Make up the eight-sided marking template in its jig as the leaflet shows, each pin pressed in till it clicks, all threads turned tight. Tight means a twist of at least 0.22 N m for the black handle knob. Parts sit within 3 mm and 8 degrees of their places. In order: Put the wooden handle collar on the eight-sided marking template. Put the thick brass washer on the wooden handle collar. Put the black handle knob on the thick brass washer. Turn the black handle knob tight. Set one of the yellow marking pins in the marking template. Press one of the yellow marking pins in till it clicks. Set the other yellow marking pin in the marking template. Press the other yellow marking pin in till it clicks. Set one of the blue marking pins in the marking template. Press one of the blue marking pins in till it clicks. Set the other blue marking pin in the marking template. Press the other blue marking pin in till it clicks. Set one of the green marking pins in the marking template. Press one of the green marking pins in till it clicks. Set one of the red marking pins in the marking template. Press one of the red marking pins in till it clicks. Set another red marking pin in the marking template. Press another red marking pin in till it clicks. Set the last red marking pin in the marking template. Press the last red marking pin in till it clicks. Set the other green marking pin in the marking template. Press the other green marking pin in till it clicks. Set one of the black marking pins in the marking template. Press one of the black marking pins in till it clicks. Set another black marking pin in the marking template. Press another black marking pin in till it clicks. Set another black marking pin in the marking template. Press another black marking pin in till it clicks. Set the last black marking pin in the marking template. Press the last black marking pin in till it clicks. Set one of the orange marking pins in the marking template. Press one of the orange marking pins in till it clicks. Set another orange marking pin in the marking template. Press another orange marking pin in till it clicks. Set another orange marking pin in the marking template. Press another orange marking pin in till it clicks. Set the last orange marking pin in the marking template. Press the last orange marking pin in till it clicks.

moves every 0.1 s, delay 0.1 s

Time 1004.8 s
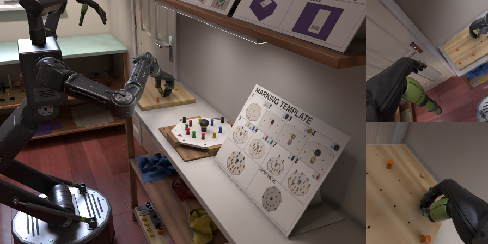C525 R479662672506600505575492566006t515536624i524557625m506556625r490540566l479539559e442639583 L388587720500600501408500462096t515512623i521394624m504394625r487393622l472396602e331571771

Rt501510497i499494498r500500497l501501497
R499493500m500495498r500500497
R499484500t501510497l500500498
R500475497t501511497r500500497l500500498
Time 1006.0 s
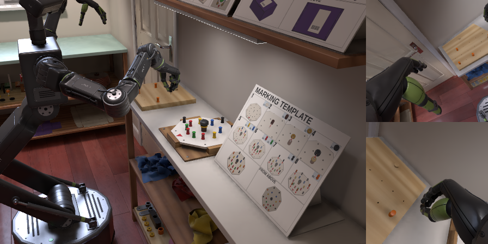C525 R487647648506600505583492555004t515537624i524557626m506556625r490541557l478541552e437631567 L388587720500600501408500462096t515512623i521394624m504394625r487393622l472396602e331571771

R516498449499510500500i498493497
R516499449500511500500
R516499449500512500500t501513495i498492497
R517499449500512500500
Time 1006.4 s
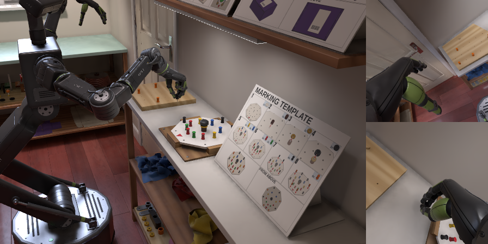C525 R494647625507600504591492542004t515538624i524557625m506556625r490543556l478542551e429628555 L388587720500600501408500462096t515512623i521394624m504394625r487393622l472396602e331571771

R517499449499512500500
R516499450499512499500
R516498450500512499500
R517498449500511500500
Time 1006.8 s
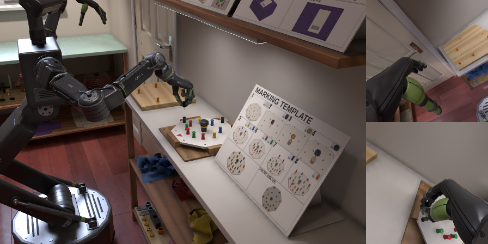C525 R502647603508600502597492525003t515538624i524557625m506556625r490543556l478542551e422626547 L388587719500600501408500462096t515512623i521394624m504394625r487393622l472396602e331571771

R517498449499511500500
R516499450499511500500
R516499450500510500500
R516499450500509500500
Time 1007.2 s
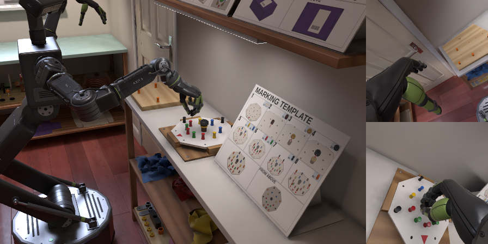C525 R509646581508600501599492508003t515538624i524557625m506556625r490543556l478542551e418624543 L388587719500600501408500462096t515512623i521394624m504394625r487393622l472396602e331571771

R516500450499509499500
R516503452499508499500
R515508455499507500500e502498502
R511512466499505500500e503498502
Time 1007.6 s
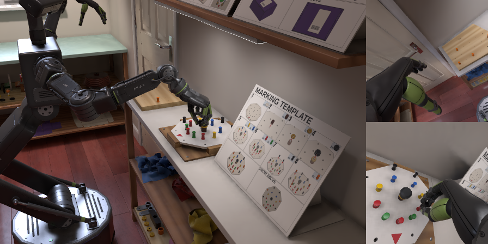C525 R516647559508600500600492496003t515538624i524557625m506556625r490543556l478542551e418624543 L388587719500600501408500462096t515512623i521394624m504394625r487393622l472396602e331571771

R506515480e499502500
R502513492500501499500
R500506498
hold
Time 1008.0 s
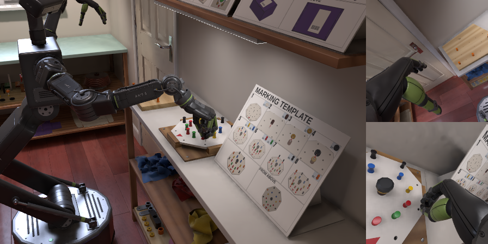C525 R520654548508600500599492491003t515538624i524557625m506556625r490543556l478542551e418624543 L388587719500600501408500462096t515512623i521394624m504394625r487393622l472396602e331571771

hold
hold
hold
R499500500t501515495i497490496
R498502499t501517494i497489496m500493497
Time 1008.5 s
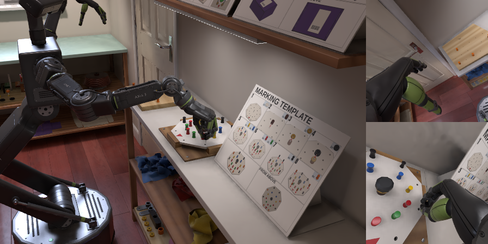C525 R520654548508600500599492491003t515538624i524557625m506556625r490543556l478542551e418624543 L388587719500600501408500462096t515512623i521394624m504394625r487393622l472396602e331571771

R498504500t501518493
R498506500t502518493i498488495
R498507500
R498508500
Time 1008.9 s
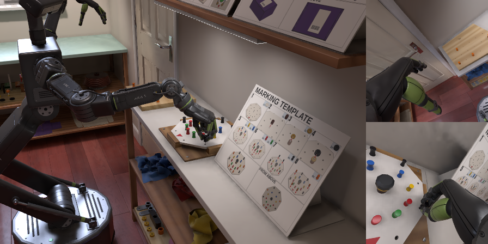C525 R519656548508600500599492491003t515538624i524557625m506556625r490543556l478542551e418624543 L388587719500600501408500462096t515512623i521394624m504394625r487393622l472396602e331571771

R499510500
R500510500
R500508501
hold
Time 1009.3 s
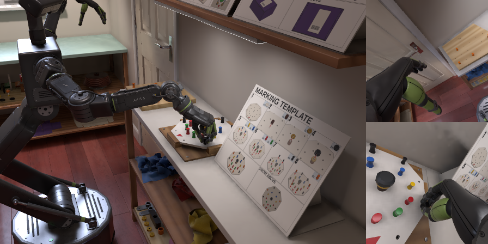C525 R519658548509600500599491490002t514538624i524555625m506556625r490543556l478542551e417624542 L387587720500600501408500462096t515512623i521394624m504394625r487393622l472396602e331571771

hold
R500503500t503513495i498493497m500494497
R500500501t501505499i499497499m500498499
R500498501t500499500i500501500m500501500
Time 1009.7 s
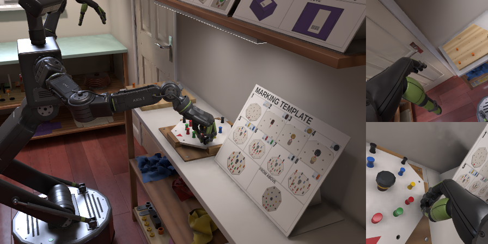C525 R519658548509600500599491490002t514538624i524556625m506556625r490543556l478542551e417624542 L387587720500600501408500462096t515512623i521394624m504394625r487393622l472396602e331571771

R500495501t500497500i500503500m500503500
R501486501t500496500i500504500m500505500
R503477500
R502481500m500502500
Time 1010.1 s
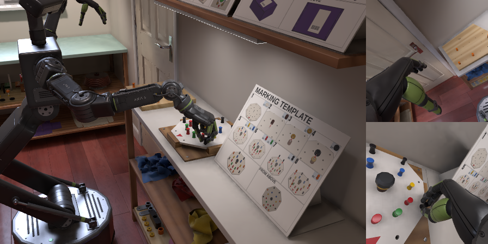C525 R520656548508600500599492491009t514535624i525559625m506559625r490543556l478542551e418624543 L388587719500600501408500462096t515512623i521394624m504394625r487393622l472396602e331571771

Rt500499500i500501500m500501500r500499502l500499501
Rt501498500i499501500r501497503l500500503
Ri499502500m500501500r500499505l500499503
Rt501504500i499496500m500496500r500498509l501498508
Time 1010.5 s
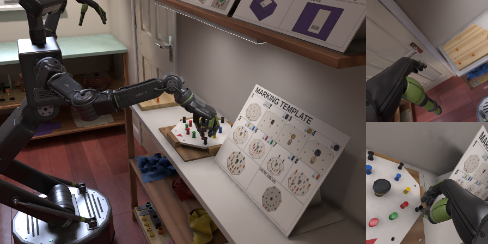C525 R520652547508600500599492491013t514533624i524561625m506561625r490542557l478541552e419624544 L388587719500600501408500462096t515512623i521394624m504394625r487393622l472396602e331571771

R500500501i500496500l501498506
R500501501
Rt500504500i500496500m500496500
Rt500503500i500496500m500496500
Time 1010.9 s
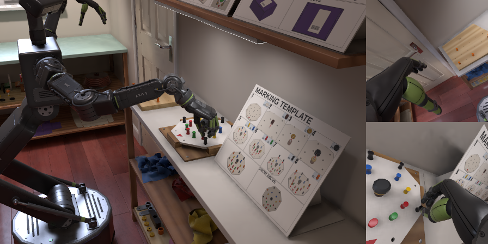C525 R521652548508600500599492491006t515536624i524557625m506558625r490540566l478539559e419624544 L388587719500600501408500462096t515512623i521394624m504394625r487393622l472396602e331571771

R499501501t500503500i500496500m500496500
R499504501t500504500i500496500m500496500
R499507500i500496500m500496500
R499510500t500501500i500499500m501500500
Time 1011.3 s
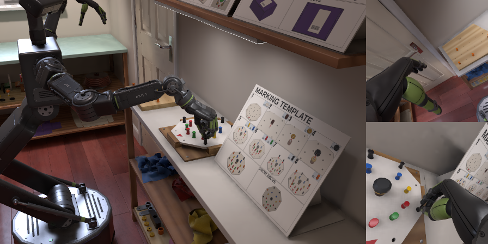C525 R521654548508600500599492491000t515540624i524553625m506553625r490540566l479539559e419624544 L388587719500600501408500462096t515512623i521394624m504394625r487393622l472396602e331571771

R500516500t501503499i499498499m500498499r500501498l500500499
R500521500i499498499r500500497l500500498
R502517500l501500497
R502517499r500500497
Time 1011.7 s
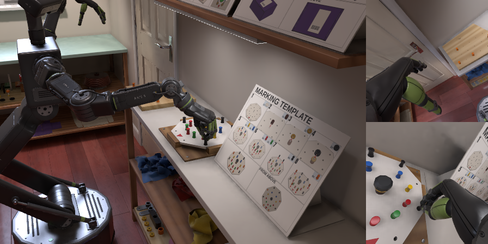C525 R520655547510600500599490490000t515543623i524552625m506553625r490540565l478539558e418625543 L387587720500600501408500462096t515512623i521394624m504394625r487393622l472396602e331571771

Rl501501498
Rr500501498
R502514499
R502504500t500497501i500501500m500501499r500501500
